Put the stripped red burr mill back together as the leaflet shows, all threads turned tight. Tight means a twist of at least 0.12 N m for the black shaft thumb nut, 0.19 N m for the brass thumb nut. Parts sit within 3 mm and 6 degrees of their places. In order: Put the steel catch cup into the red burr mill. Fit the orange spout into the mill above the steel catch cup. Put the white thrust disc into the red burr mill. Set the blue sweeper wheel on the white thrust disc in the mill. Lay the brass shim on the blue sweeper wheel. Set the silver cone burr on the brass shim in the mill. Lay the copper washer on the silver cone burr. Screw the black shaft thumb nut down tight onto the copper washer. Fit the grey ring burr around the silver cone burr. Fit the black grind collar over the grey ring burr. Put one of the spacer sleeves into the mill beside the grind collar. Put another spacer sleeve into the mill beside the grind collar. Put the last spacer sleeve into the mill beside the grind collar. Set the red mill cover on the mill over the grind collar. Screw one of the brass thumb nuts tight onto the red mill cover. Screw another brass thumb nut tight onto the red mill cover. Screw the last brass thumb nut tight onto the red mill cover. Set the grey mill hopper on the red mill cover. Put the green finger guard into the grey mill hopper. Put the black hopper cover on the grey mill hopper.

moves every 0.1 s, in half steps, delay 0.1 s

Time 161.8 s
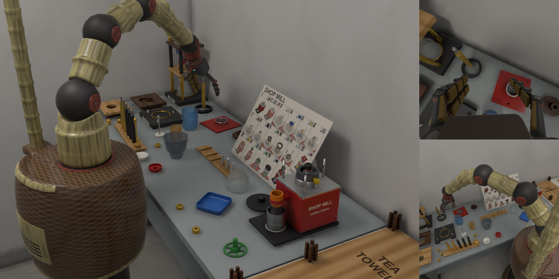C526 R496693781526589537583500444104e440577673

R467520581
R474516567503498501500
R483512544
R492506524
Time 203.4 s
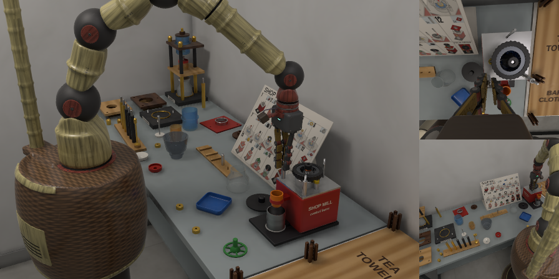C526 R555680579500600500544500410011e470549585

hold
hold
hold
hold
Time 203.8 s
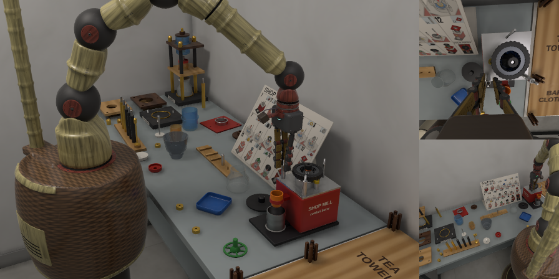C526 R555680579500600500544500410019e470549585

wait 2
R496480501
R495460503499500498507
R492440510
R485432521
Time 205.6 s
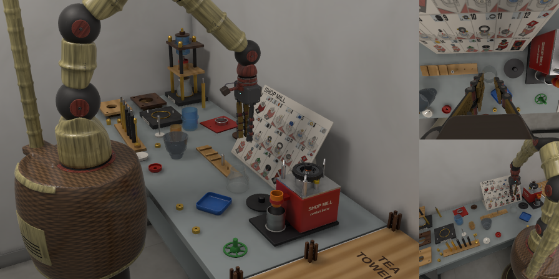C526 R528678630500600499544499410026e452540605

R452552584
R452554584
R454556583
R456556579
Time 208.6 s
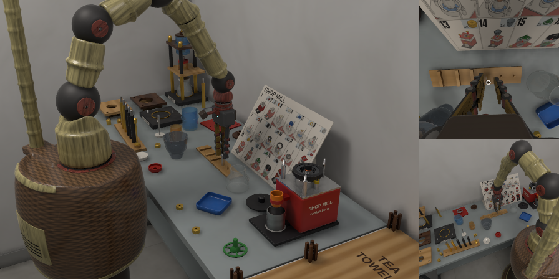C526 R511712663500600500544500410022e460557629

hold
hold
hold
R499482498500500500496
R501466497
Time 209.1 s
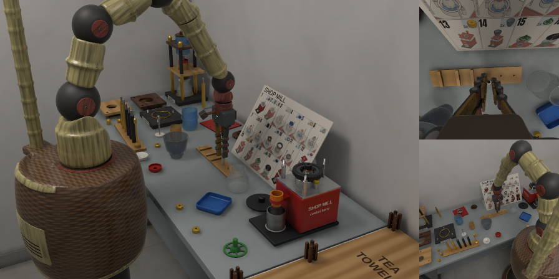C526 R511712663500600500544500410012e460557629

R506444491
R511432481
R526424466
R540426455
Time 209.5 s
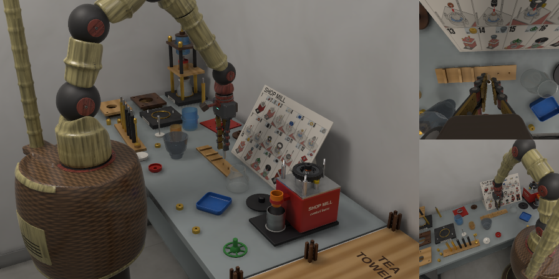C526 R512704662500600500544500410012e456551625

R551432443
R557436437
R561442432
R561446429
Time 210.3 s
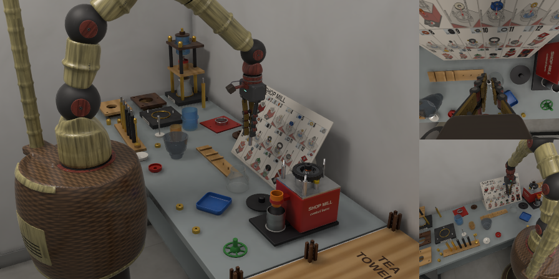C526 R536677635500600500544500410011e458543608

R563460428
R565462427
R565462427
R563464425
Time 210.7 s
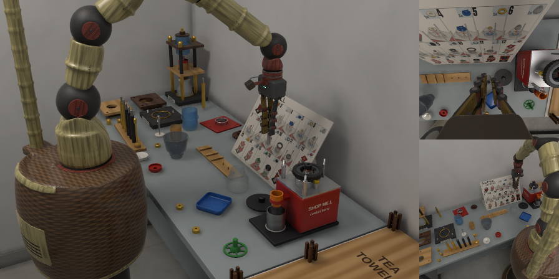C526 R550669619500600500544500410011e463544602

R563466425
R563468425
R565470424
R565474424
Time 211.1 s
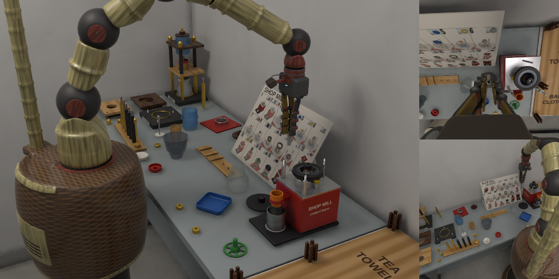C526 R563663605499600500544500410011e470548595

R565478424
R563484428
R553494439
R541502449
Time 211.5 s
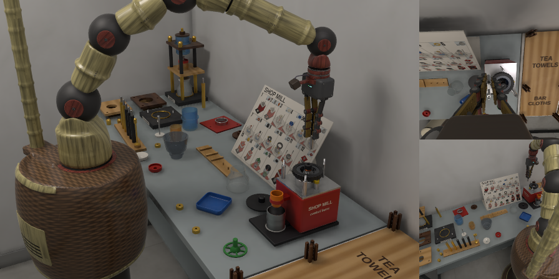C526 R577659589499600500544500410011e480554589

R526506466
R512506482
R503502493
hold
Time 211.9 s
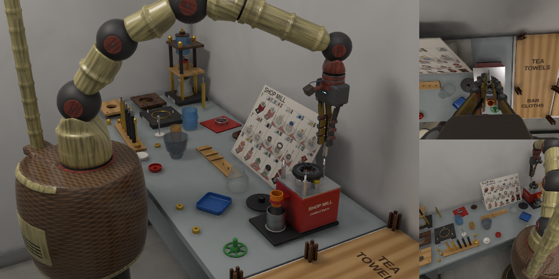C526 R586660580499600500544500410011e485560585

hold
hold
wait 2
R496496501
R494494502
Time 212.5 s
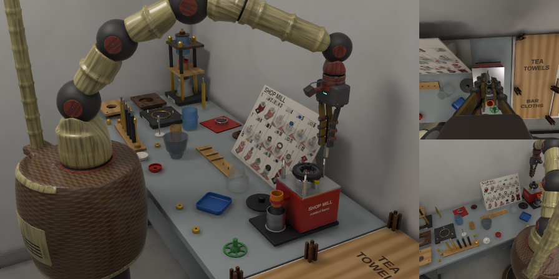C526 R586660579500600500544500410011e486560585

hold
hold
hold
hold
hold
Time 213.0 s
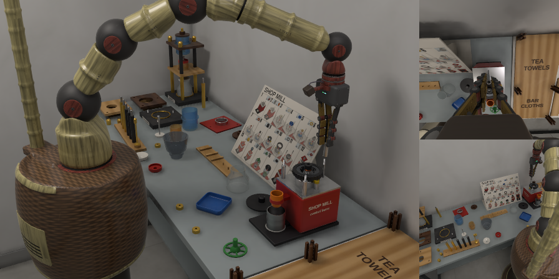C526 R586660579500600500544500410011e485560585

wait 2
R496498501
hold
R496502501
R496504501
R496506501
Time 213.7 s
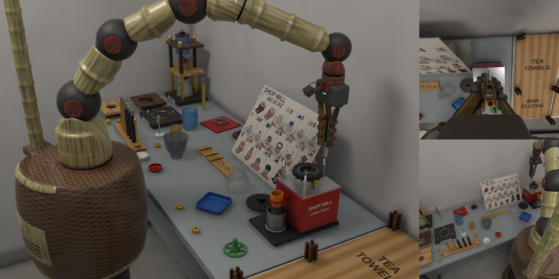C526 R586660579500600500544500410011e485560585

R496506501
R494506499
R496506498
R497506499
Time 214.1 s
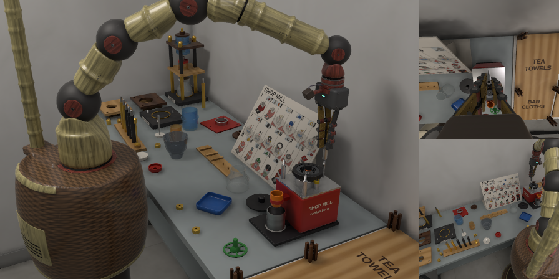C526 R586663579500600500544500410011e486560585

R496506501
R496504501
hold
R497496499
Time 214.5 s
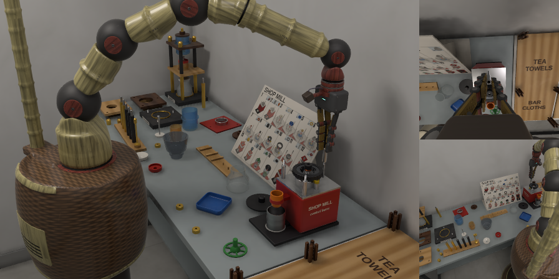C526 R586665579500600500544500410011e486561585

hold
hold
R497504499
R497514499
R496526501
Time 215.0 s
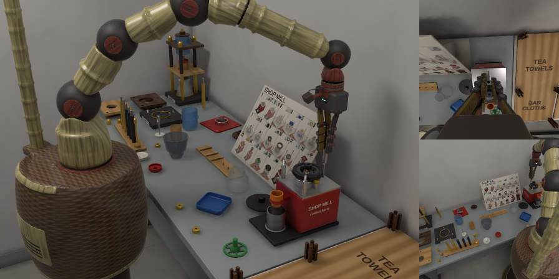C526 R586666579500600500544500410011e486561585

R496530501
R496532501
R497530499
R497522499
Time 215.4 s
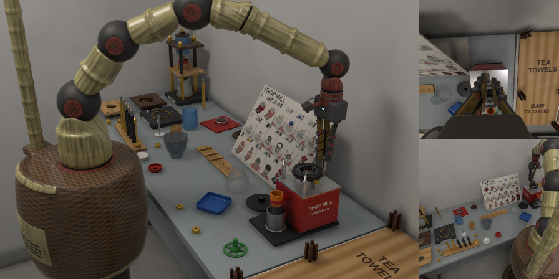C526 R586672579500600500544500410011e488564585

R497514499
hold
hold
hold
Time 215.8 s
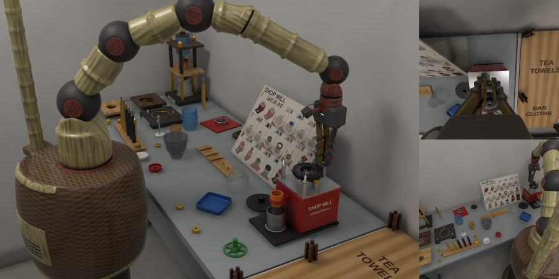C526 R586677579500600500544500410011e489566585

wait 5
R497494499500500500510
R497494499500500500507
hold
hold
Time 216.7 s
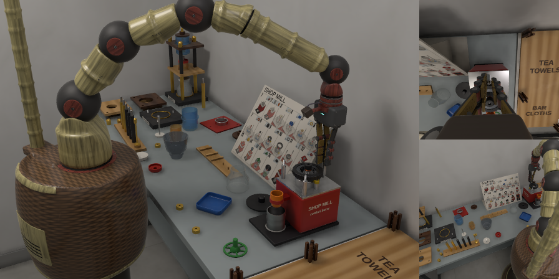C526 R586676579500600500544500410014e489566585

hold
hold
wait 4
R496498501
hold
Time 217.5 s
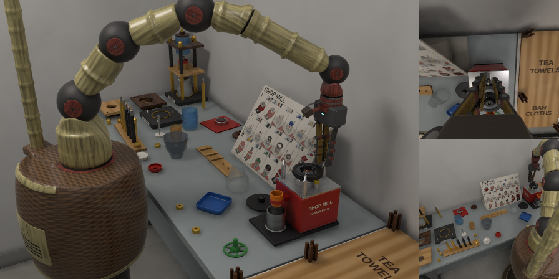C526 R586676579500600500544500410018e489566585

hold
hold
R496480501
R495462503501500497540
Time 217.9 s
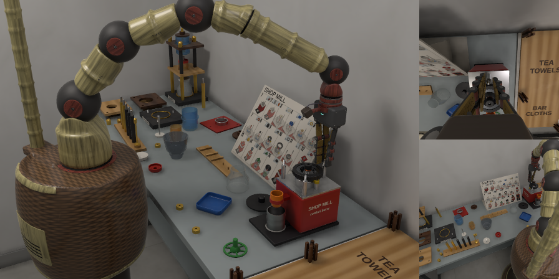C526 R586676579500600500544500410018e489566585

R493440514501502497540
R484430530500502500540
R475428552500502500540
R467438574500504500540
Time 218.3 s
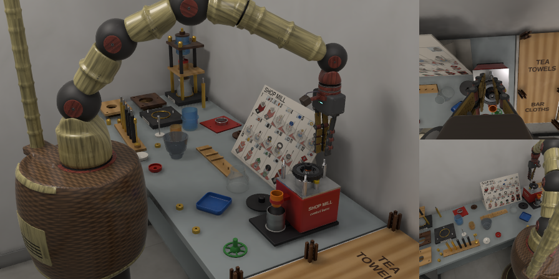C526 R585666582501600500543500410019e485560587

R463452589500508500540
R458464597501510502539
R456474601501510502500
R455480603501512502500
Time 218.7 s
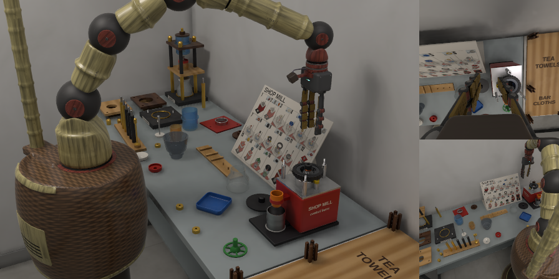C526 R577656600501600500539499408049e477552595

R453486604501512502500
R453488604500512500500
R453492604500512500500
R455494603503512501500
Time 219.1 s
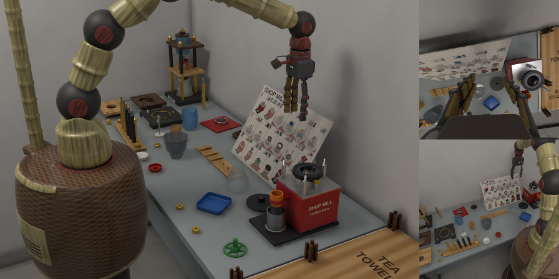C526 R568653622501600499531499405071e471548604

R455500603503512501500
R455500603501512502500
R453502604501512502500
R453504604502512499500
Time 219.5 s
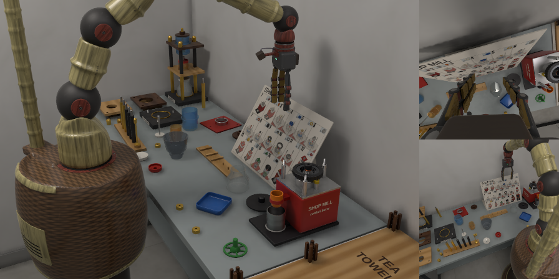C526 R561654642501600499523499403071e466546613

R455506603502512499500
R454506602501512502500
R455508603501514502500
R455510603502514499500
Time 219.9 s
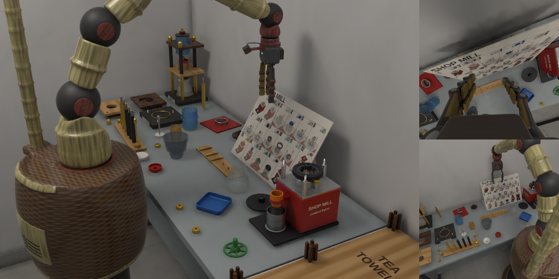C526 R551655667500600499513499401071e463547622

R455514603502512499500
R454514602503512501500
R454514602503512501500
R456518601503512501500
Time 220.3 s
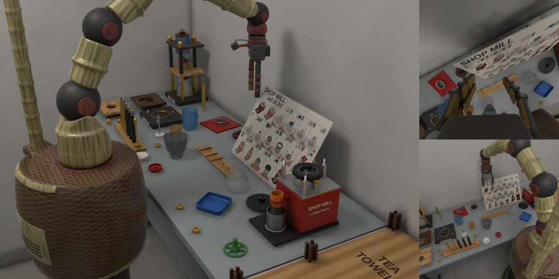C526 R542659689501600499503499400071e461551633

R456520601502512499500
R457522599500512500500
R457522599502512499500
R457526599503512501500
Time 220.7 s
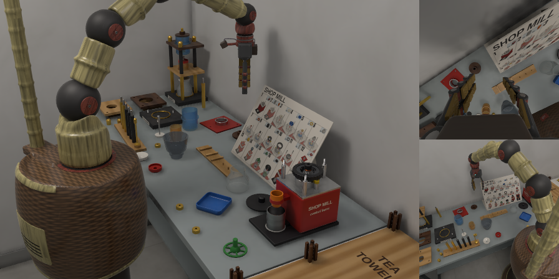C526 R533663711501600499494499400071e460557645

R458528597503512501500
R460532596503512501500
R460536596502512499500
R460540593502512499500
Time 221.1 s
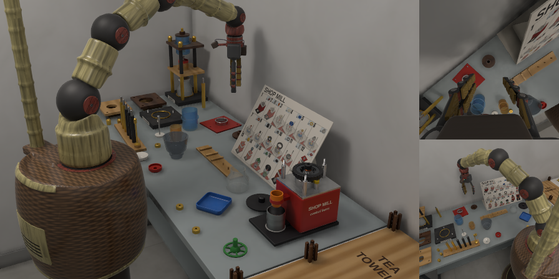C526 R525669730500600499486499401071e459566657

R463544589503512501500
R464552583503512501500
R469564573503510501500
R475574557502508499500
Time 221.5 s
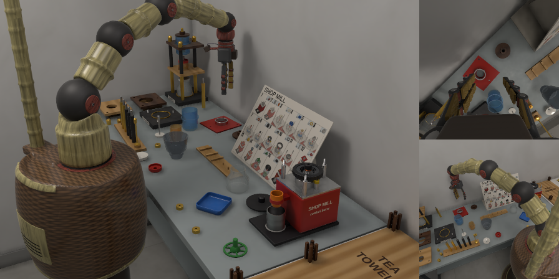C526 R516680753500600499476499403071e457581670

R484582537502508499500
R490588518503506501500
R496586505503504501500
R501576497
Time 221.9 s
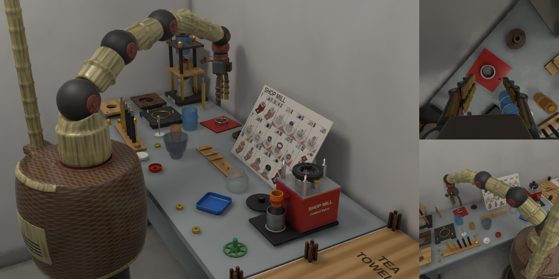C526 R512698763500600499470499405071e457596679

R501552494
R501530494
R499510496
hold
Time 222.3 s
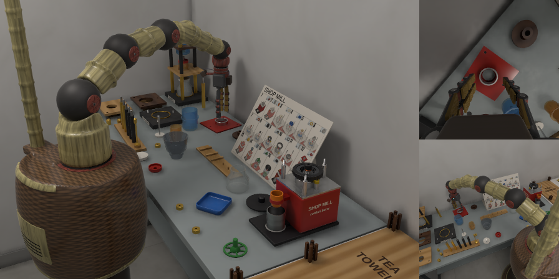C526 R512711763500600499469499405071e458604680

hold
hold
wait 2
R503496493
hold
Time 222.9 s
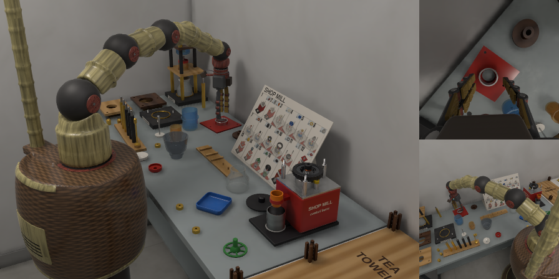C526 R512712763500600500470500405071e458604680

hold
hold
R501510497
R501526497
R502536496
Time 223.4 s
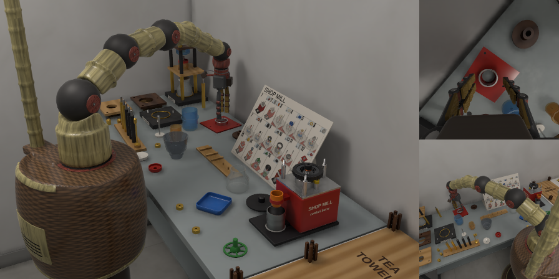C526 R513712763500600500470500405071e459604680

R501532497
R499522496
R497510495502502499476
R498502497
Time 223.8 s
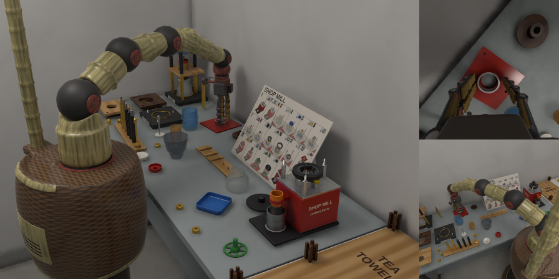C526 R513720763500600499470499405071e460610681

hold
hold
hold
R499496496
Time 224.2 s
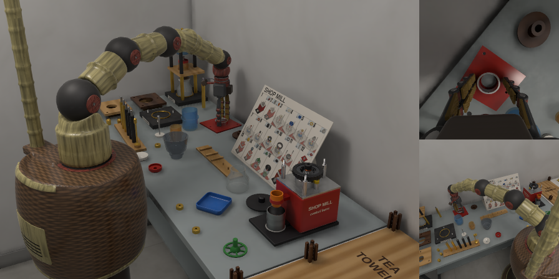C526 R513721763500600500469500405069e459610681

hold
hold
hold
R499482496
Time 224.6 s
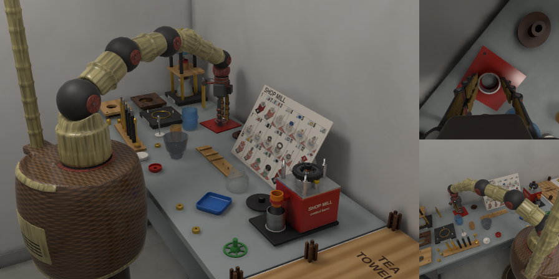C526 R513721763500600500469500405057e459610681

R499464496
R501440497
R499422496500498500500
R499412496
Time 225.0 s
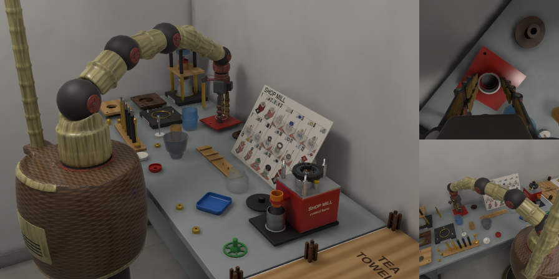C526 R513715763501600500469500405057e459606680

R499404496500496500500
R499402491500492500500
R499400484500488500500
R498406463498480501500
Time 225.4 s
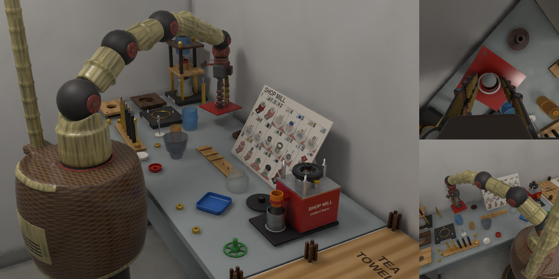C526 R513699763501600500471500404057e457594677

R496414443498472501500
R496426421500466500500
R496434407500460500500
R499446396498454501500
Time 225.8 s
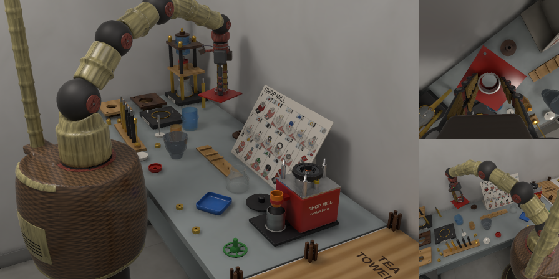C526 R512681755501600500488500401057e455576668

R500452395498452501500
R503460391498450501500
R504464390497450502500
R508466387498450501500
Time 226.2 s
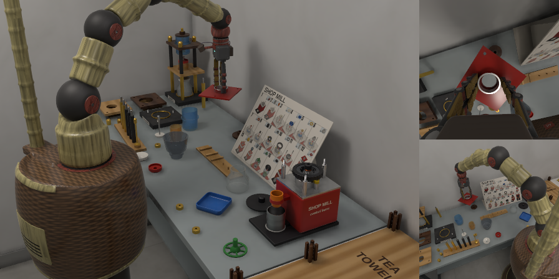C526 R512670730501600501526501403057e451558653

R511470388498450501500
R512472387498450501500
R515474388497452499500
R518476388497452499500
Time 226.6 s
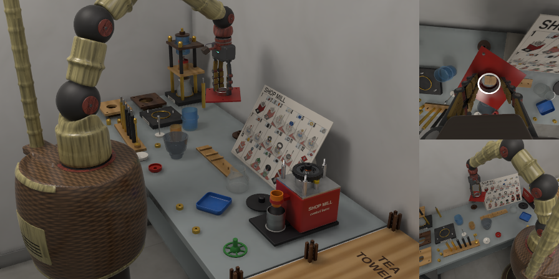C526 R514664707500600501559501419057e448547638

R519478387498450501500
R524480387498450501500
R527480387497450499500
R529482388497450499500
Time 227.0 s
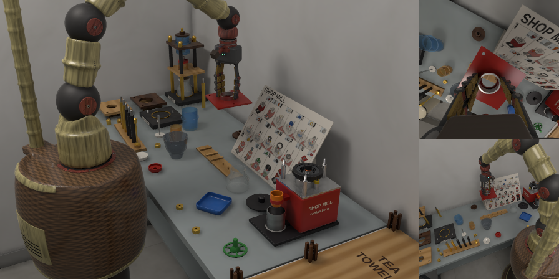C526 R517661687500600501582501442057e446540625

R530484389497452499500
R533486390500452500500
R537488392500450500500
R539488391497450499500
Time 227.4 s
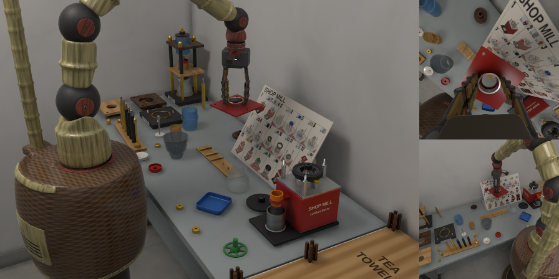C526 R524658660500600501598500479057e444536614

R542488392497450499500
R544490395499450498500
R547492396499452498500
R549492396499452498500
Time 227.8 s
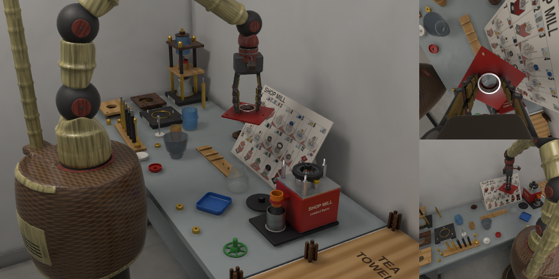C526 R532656638500600501599500516057e447535606

R550494398499450498500
R553496398497450499500
R554500400497452499500
R558500402498452497500
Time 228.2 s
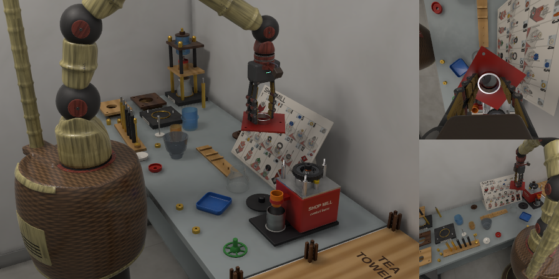C526 R541656619499600501588500547057e452537599

R556502403498452497500
R558504405499454498500
R561508407499460498500
R564516411499468498500
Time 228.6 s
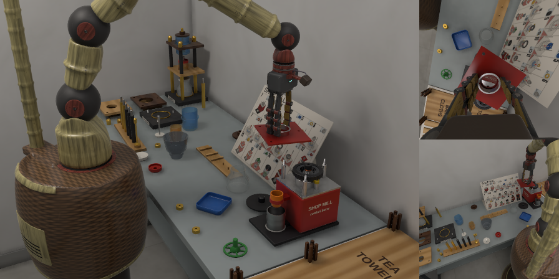C526 R554657598499600500567500575057e461541592

R561522415499474498500
R551528428499482498500
R540530445499490498500
R524526468498496497500
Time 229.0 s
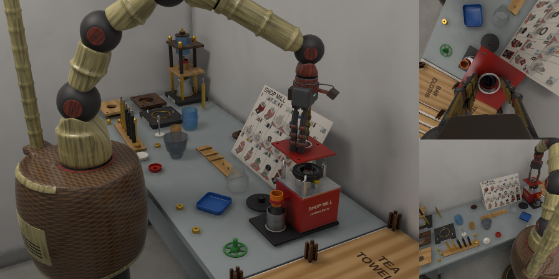C526 R567661580499600501548500588057e473549585

R512516485498498497500
R502506496
R499498498
hold
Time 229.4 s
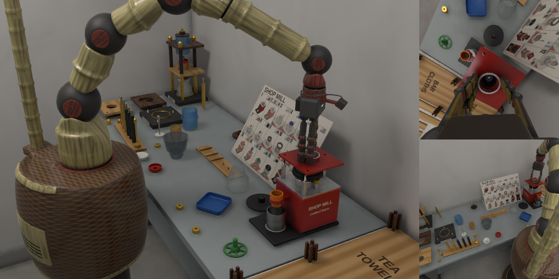C526 R572667573500600500544500590057e477553583

hold
hold
hold
R495494503
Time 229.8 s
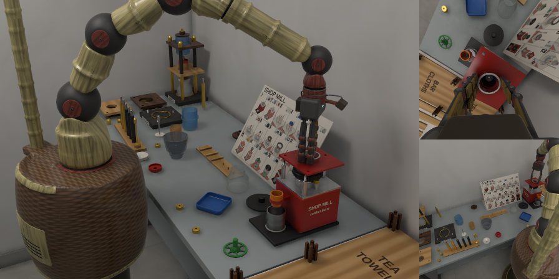C526 R572668573500600500545500589057e477553583

R493494504
hold
hold
hold
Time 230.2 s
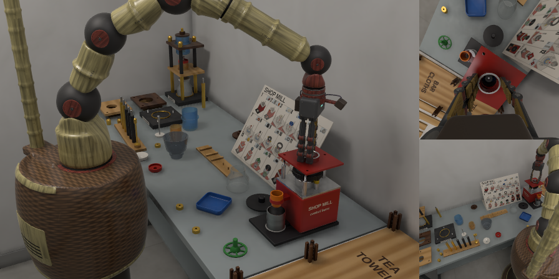C526 R572667574500600500545500589057e477553583

hold
R494496502502504499500
R492498503502508499500
R492500503500506500500
R496504501
R497506499
